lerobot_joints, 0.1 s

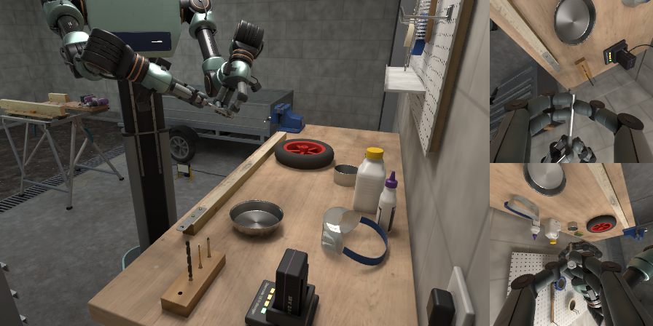R joints 56 -12 45 53 -93 -168, 644 82 1233, -8 86 -51, -100 -9 1, 1, tips 0 -13 145, 12 5 146, -12 5 146. L joints 33 2 94 28 -99 -158, 637 152 1186, 40 -43 -81, 91 27 30, 0, tips 0 11 129, 12 -6 130, -12 -7 130. Torso joints 918. Camera 1409 -112 1390, -86 35 -38, 38 93 0
{"right_j1.pos": 56.5, "right_j2.pos": -12.1, "right_j3.pos": 44.7, "right_j4.pos": 52.8, "right_j5.pos": -93.1, "right_j6.pos": -168.1, "right_grip.pos": 1, "right_thumb_x.pos": 0.0, "right_thumb_y.pos": -13.0, "right_thumb_z.pos": 144.7, "right_index_x.pos": 11.5, "right_index_y.pos": 4.9, "right_index_z.pos": 146.2, "right_middle_x.pos": -11.5, "right_middle_y.pos": 5.3, "right_middle_z.pos": 145.6, "left_j1.pos": 32.8, "left_j2.pos": 2.4, "left_j3.pos": 93.8, "left_j4.pos": 28.2, "left_j5.pos": -99.3, "left_j6.pos": -157.6, "left_grip.pos": 0, "left_thumb_x.pos": 0.0, "left_thumb_y.pos": 10.7, "left_thumb_z.pos": 128.9, "left_index_x.pos": 11.5, "left_index_y.pos": -6.5, "left_index_z.pos": 129.9, "left_middle_x.pos": -11.5, "left_middle_y.pos": -6.7, "left_middle_z.pos": 129.9, "t1.pos": 918.1}

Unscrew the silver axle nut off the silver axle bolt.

{"right_j1.pos": 56.4, "right_j2.pos": -12.1, "right_j3.pos": 45.0, "right_j4.pos": 52.6, "right_j5.pos": -93.2, "right_j6.pos": -167.4, "right_grip.pos": 0, "right_thumb_x.pos": 0.0, "right_thumb_y.pos": -12.5, "right_thumb_z.pos": 144.2, "right_index_x.pos": 11.5, "right_index_y.pos": 4.4, "right_index_z.pos": 145.7, "right_middle_x.pos": -11.5, "right_middle_y.pos": 5.2, "right_middle_z.pos": 145.0, "left_j1.pos": 32.8, "left_j2.pos": 2.5, "left_j3.pos": 93.8, "left_j4.pos": 28.3, "left_j5.pos": -99.3, "left_j6.pos": -157.5, "left_grip.pos": 0, "left_thumb_x.pos": 0.0, "left_thumb_y.pos": -3.3, "left_thumb_z.pos": 119.0, "left_index_x.pos": 11.5, "left_index_y.pos": 5.7, "left_index_z.pos": 121.1, "left_middle_x.pos": -11.5, "left_middle_y.pos": 6.3, "left_middle_z.pos": 120.1, "t1.pos": 918.1}
